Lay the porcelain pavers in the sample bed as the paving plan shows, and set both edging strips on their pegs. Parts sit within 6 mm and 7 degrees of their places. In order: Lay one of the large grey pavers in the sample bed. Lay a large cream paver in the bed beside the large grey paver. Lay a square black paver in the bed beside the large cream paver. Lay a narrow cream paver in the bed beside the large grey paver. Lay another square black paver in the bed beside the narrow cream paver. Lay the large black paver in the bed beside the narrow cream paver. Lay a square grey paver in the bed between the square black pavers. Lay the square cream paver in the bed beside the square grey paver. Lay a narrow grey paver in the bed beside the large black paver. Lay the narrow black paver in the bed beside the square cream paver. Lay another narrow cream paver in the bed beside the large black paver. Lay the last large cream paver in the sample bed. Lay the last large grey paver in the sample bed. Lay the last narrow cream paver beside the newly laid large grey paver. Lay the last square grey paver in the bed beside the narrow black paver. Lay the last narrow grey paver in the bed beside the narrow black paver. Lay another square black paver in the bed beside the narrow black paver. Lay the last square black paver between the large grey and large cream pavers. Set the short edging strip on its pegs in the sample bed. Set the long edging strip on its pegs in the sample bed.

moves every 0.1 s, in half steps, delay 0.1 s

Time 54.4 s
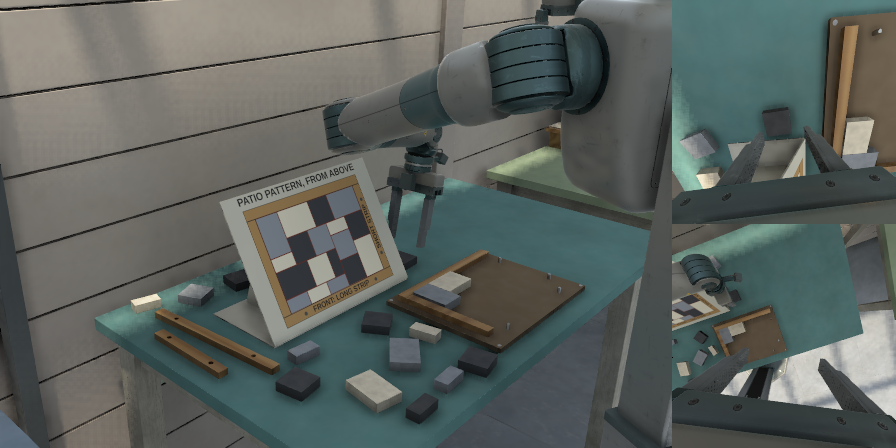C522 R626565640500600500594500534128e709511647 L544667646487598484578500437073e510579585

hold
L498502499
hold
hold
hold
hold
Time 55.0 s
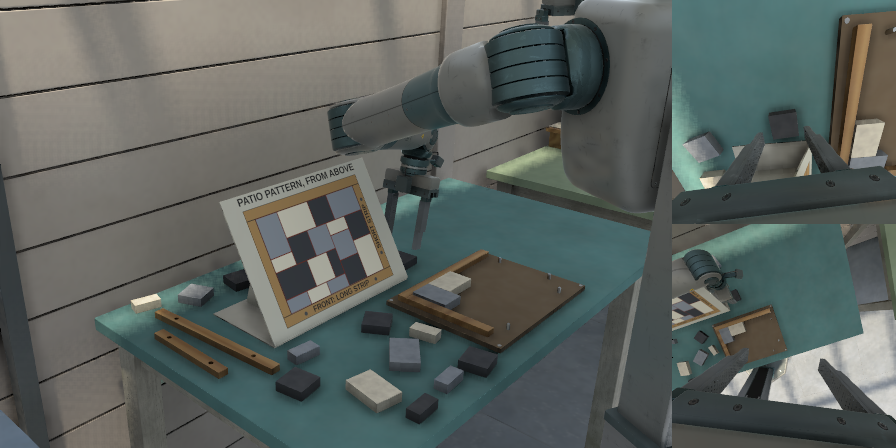C522 R626565640500600500594500534128e709511647 L543669648487598484578500437073e513580586

L501520496
L501540496500502500500
L502554494
L501548496
L501536496
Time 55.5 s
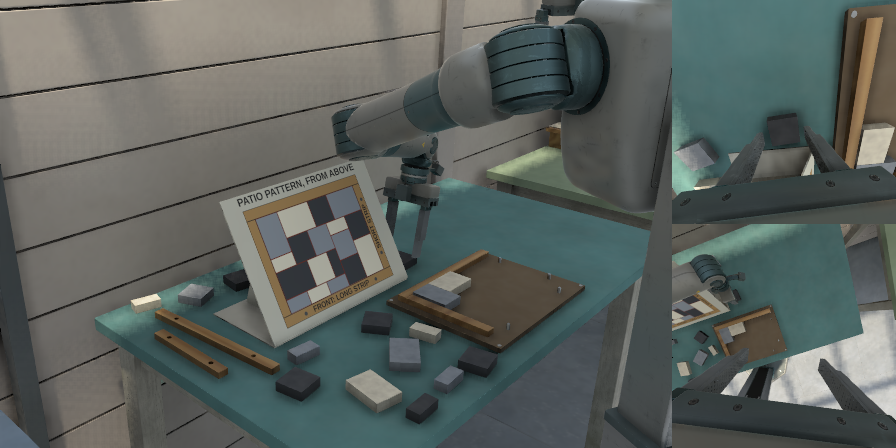C522 R626565640500600500594500534128e709512647 L543675648487598484577500436073e515583586

L501522498
hold
hold
hold
L499498496500500500460
L499498496500500500460
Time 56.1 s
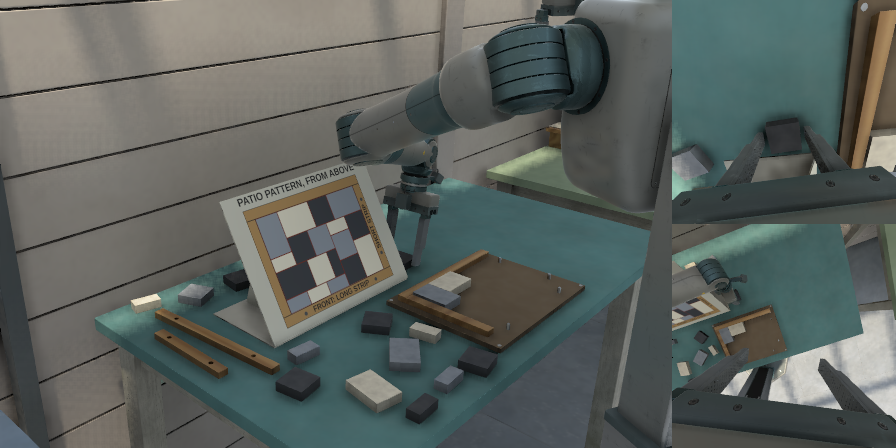C522 R626565640500600500594500534128e709512647 L543679648487598484577500436073e517585586

L499498497500500500460
L501498498500500500490
L501498498500500500490
L501498498500500500490
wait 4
L501476496
L504454495
L515428486
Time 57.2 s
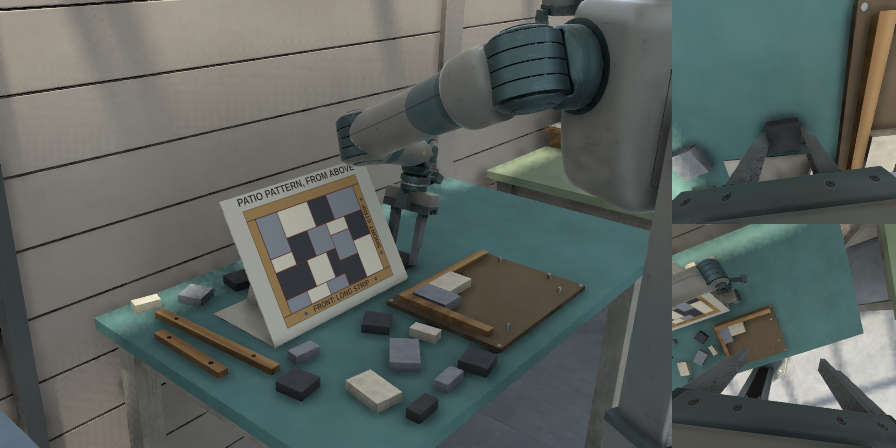C522 R626565640500600500594500534128e709512647 L543679647487598484577500436056e516585586

L533420475500502500500
L560436456500504500500
L584458440
L598482430498504499500
L604492428498504499500
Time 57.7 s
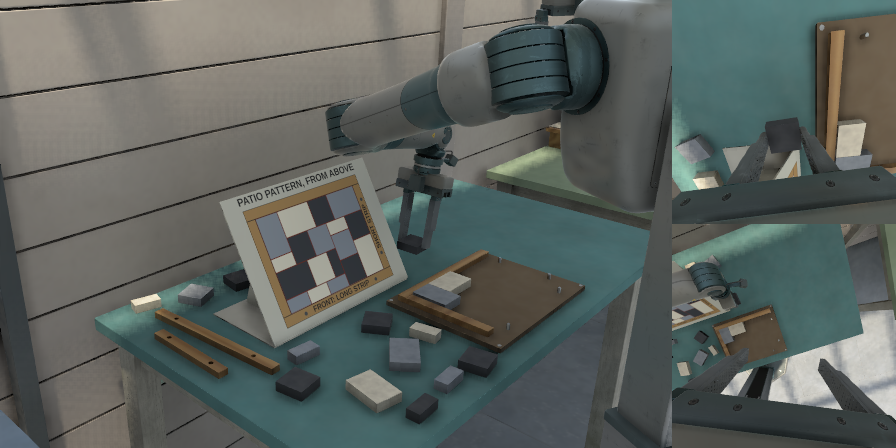C522 R626565640500600500594500534128e709512647 L552666642486598485576501435056e512580585

L605498426498504499500
L605500426498504499500
L598504430
L586506439500504500500
L567514454
